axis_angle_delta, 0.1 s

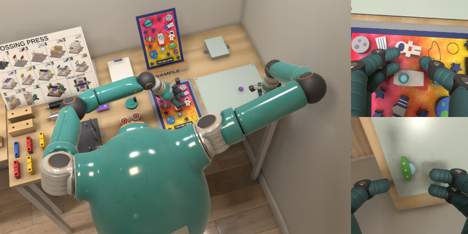R 291 -573 37, 2 0 -100, 99 -16 2, 48, tips 0 -33 130, 12 32 131, -12 32 131. L 407 -232 45, 0 -58 -81, -100 -1 0, 26, tips 0 22 145, 12 -21 146, -12 -21 147. Base. Camera -483 -23 1381, 52 -10 -85, -26 -96 -4

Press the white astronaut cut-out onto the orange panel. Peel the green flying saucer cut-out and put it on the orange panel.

right position: -0.5 -1.3 -0.2; rotation: -0.45 0.89 0.00 0.5; gripper: 4.8; thumb: 0.0 0.0 0.0; index: 0.0 0.0 0.0; middle: 0.0 0.0 0.0
left position: 0.3 -1.2 -0.4; rotation: -0.45 -0.78 0.43 0.4; gripper: 2.6; thumb: 0.0 0.0 0.0; index: 0.0 -0.1 0.0; middle: 0.0 -0.1 0.0
base: 0.0 0.0 0.0
